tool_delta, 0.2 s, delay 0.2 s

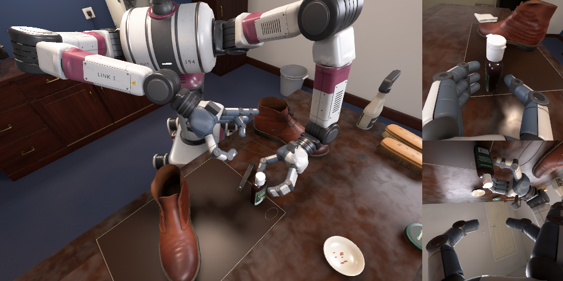R 37 386 362, 73 63 -27, 43 -12 89, 44, tips 0 -32 129, 23 101 131, 0 30 130, -23 101 130. L 117 555 355, -77 42 -49, -54 0 84, 44, tips 0 31 144, 23 -31 146, 0 -31 146, -23 -31 146. Camera 631, -7 71 70, 100 9 0

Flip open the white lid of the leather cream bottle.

R500500500500500500501t500500500i500502499m500501500r500502499 L500500523500500500485t500493500i500508500m500508500r500508500
